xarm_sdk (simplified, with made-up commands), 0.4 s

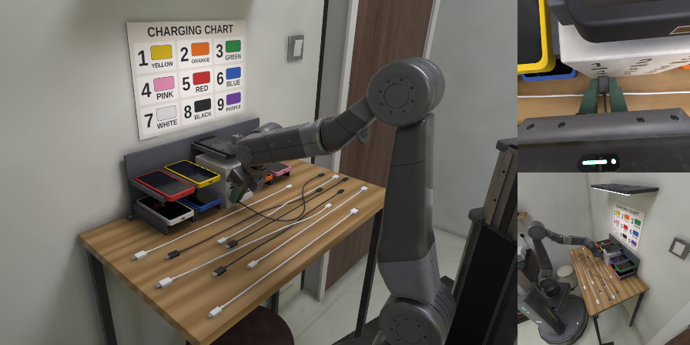R 288 -480 891, 23 -44 -87, -88 -47 0, 15. Camera 550 414 1384, -31 -86 -41, -94 34 2
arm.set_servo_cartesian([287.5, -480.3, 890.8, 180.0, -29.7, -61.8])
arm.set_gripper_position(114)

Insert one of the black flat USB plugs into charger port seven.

arm.set_servo_cartesian([287.3, -478.8, 891.0, 180.0, -29.7, -61.8])
arm.set_gripper_position(230)
